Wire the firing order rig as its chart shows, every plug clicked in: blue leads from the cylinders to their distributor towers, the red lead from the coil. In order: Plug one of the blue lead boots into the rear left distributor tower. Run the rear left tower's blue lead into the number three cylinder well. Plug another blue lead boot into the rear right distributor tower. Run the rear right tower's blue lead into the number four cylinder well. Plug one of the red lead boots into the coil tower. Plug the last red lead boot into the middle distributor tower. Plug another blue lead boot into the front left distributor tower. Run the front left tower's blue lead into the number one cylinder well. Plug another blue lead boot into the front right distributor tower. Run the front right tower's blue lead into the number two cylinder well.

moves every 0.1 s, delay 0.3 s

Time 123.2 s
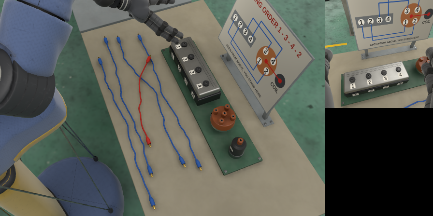C558 R504714481586550510510503401153t500408677i515590678m485590678e468571467

R499499500
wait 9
R498496500
R498489500e502491499
R498480499e502483499
R498475499e503478499
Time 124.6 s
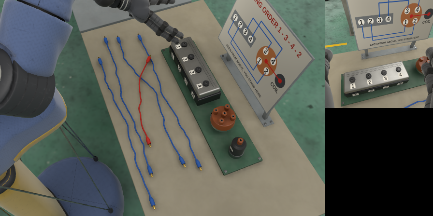C558 R504714481586550510510503401153t500408677i515590678m485590678e468571467

R498476500e503479499
R499479500e503482500
R499486500e502488503
Re502497502
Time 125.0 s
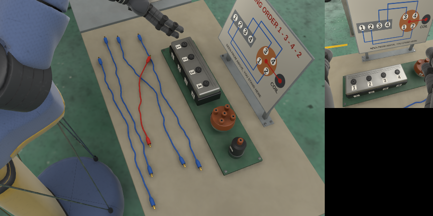C558 R504706481586550511510503401153t500408677i515590678m485590678e468564467

hold
hold
hold
hold
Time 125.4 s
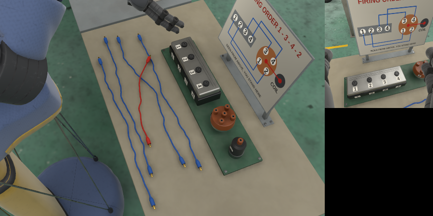C558 R504702481586550510510503401153t500408677i515590678m485590678e468558468

R498500498502500501500t500506500i500494500m500494500
R499502497504501502500t500512500i500488500m500488500
R500504494507502504500t500511500i500489500m500489500
R501506492511502506500t500509499i500490499m500490499
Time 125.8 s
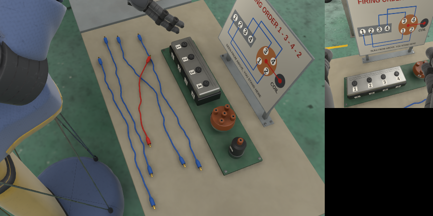C558 R504701481586550511510503401153t500408677i515590678m485590678e468558467

R502508489514503507500t500507499i500490499m500490499
R502509488515503509500t500506500i500489500m500489500
R502510488515503510500t500506500i500488500m500488500
R502510487515504510500t500507500i500488500m500488500
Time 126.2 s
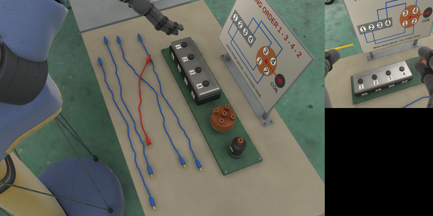C558 R504703479583553514508514401133t500421677i515577678m485577678e473558465

R502510487515504510500t500508500i500488500m500488500e530502482
R502510488515504510500t500508500i500488500m500488500
R501510489515505511500t500509500i500488500m500488500
R501510488514505512500t500509500i500488495m500488495
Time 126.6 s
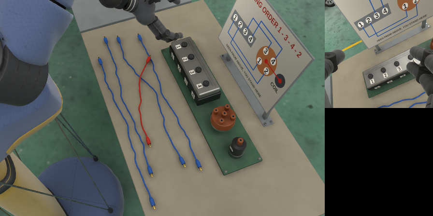C558 R506709473576561524497540408107t500431677i515560678m485560678e485559459

R502509487513505512500t500509500i500488489m500488489
R502510487513505512500t500509500i500487483m500487483
R502510488513505512500t500510499i500489487m500489487
R502510489513505512500t500512492i500490493m500490493e552510449
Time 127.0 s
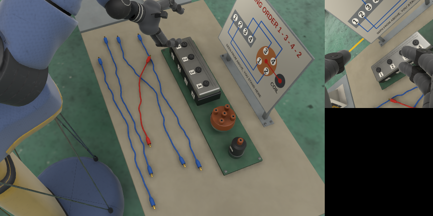C558 R507714468567567533482557420081t500441677i515544675m485544675e498560450

R501509489511505512500t500512487i500497498m500497498e550510444
R500508490510505511500t500512484i500496500m500496500e546507443
R500507492509504511500t500511489i500498500m500498500e547511434
R500506493508503510500t500509495
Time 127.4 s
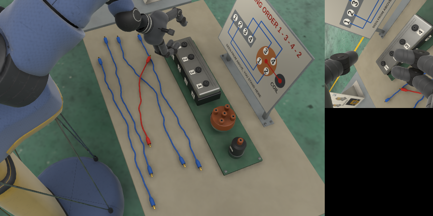C558 R509719464559570540467566433056t500453675i515531660m485531660e516564435

R501506492507503509500t500499503i500498499m500498499
R501506491507504509500t500493504i500499500m500499500
R500506492507504510500t500499499
R499506494507503510500t500503497
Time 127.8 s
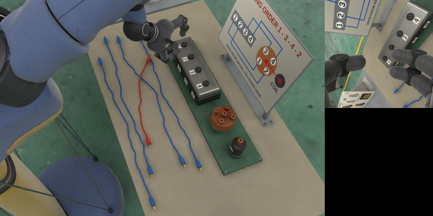C558 R510723460550573546450568446037t500469659i515528660m485528660e532568413

R499506493506503510500
R500506492506504510500
R500506493507504511500t500504500e518539411
R500507493507504512500
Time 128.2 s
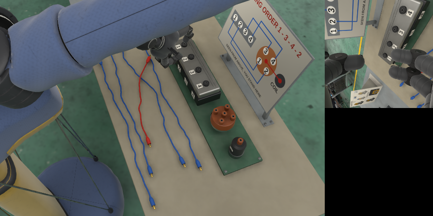C558 R511727456543575550437565457038t500467659i515527660m485527660e548579383

R501508491508505514500
R502509490509505515500
R503510489508505516500
R502510489508506517500
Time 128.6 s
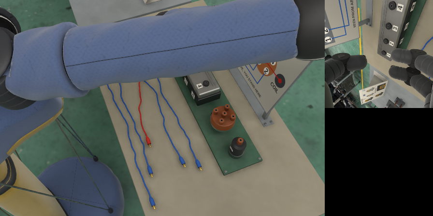C558 R512731453535577554424557468034t500471659i515527660m485527660e555592354

R502510490508506517500e487540428
R502510490507506517500e483545428
R503511488506506517500e480544433
R503511487506506517500
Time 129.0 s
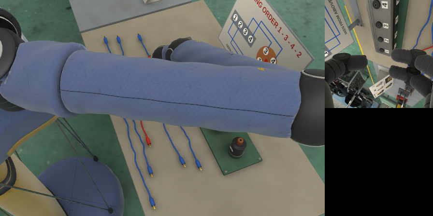C558 R513736448522577560410540483034t500471659i515527660m485527660e554607323

R503511488505505517500e478532449
R503511489504506518500e478531455
R503512488504506518500e479525462
R503510489504506517500e483515470
